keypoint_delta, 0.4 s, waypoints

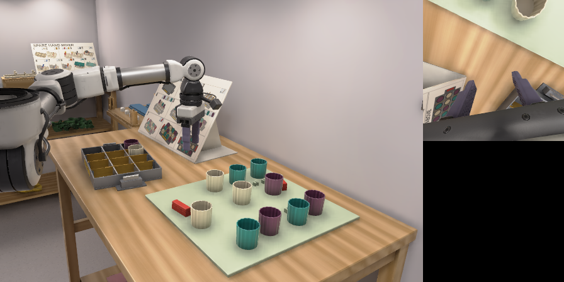R -52 363 1040, 0 100 0, -32 0 -95, 62. Base. Camera 467, 1 32 95, 100 -3 0

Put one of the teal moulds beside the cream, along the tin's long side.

R634515434500499501501500500
